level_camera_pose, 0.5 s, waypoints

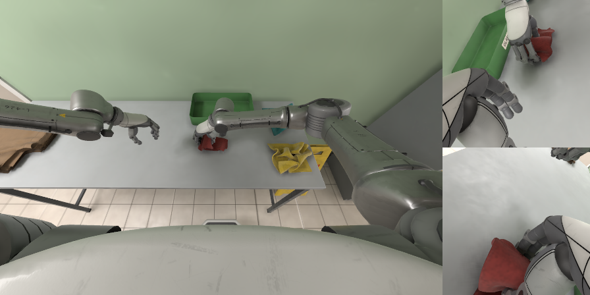R -74 632 432, 11 99 -1, -99 11 5, 40, tips 15 26 132, 24 82 135, 7 84 135, -11 83 131. L -321 522 376, -10 99 -9, -76 -14 -63, 50, tips 13 -18 134, 25 -84 135, 7 -84 135, -12 -84 132. Base. Head 0 57. Camera 1455, 0 84 54, 100 0 0
R482658358511599499401511505040t500500500i500500500m500500500r500500500 L420630344490599491424486437050t500500500i500500500m500500500r500500500 B500500500 E500500

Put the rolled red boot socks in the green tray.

R484658358514599499401514504039t500497501i500498500m500496500r500492500 L420630344490599491424486437049m500500501
